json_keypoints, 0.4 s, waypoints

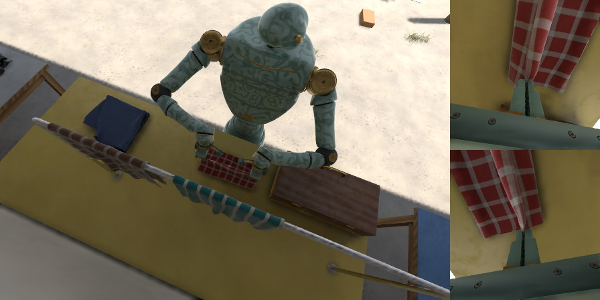R 432 -130 93, 12 1 -99, 99 0 12, 2. L 429 137 89, 12 1 -99, -99 0 -12, 3. Base. Camera 773 52 1073, -39 -9 -92, -37 93 6
{"right": {"points": [417.6, -130.8, 211.9, 421.3, -129.8, 91.5, 443.5, -129.8, 94.2]}, "left": {"points": [415.1, 135.9, 208.4, 418.1, 136.8, 87.9, 440.9, 136.7, 90.7]}, "base": [0.0, 0.0, 0.000]}

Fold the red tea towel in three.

{"right": {"points": [372.9, -131.0, 186.0, 383.4, -130.2, 66.0, 403.6, -130.3, 69.5]}, "left": {"points": [370.7, 136.3, 182.7, 379.9, 136.8, 62.6, 400.9, 136.8, 66.1]}}
